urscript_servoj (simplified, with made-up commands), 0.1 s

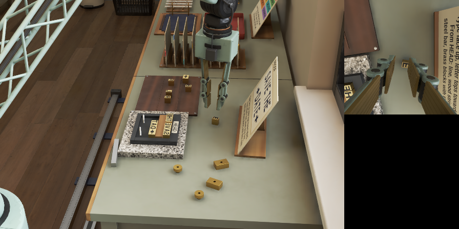R joints 40 43 91 0 48 -27, 674 -533 71, -2 2 -100, -22 -98 -2, 29. Torso joints 54. Base. Camera -830 -664 923, 84 15 -51, 17 -99 -2
servoj([0.6931, 0.7439, 1.5874, 0.0087, 0.8385, -0.4773])
rq_move(213)
set_torso([0.054])
set_base([0.000, 0.000, 0.0000])

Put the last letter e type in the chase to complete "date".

servoj([0.6960, 0.7514, 1.5769, -0.0015, 0.8117, -0.4560])
set_base([0.000, 0.000, 0.0001])
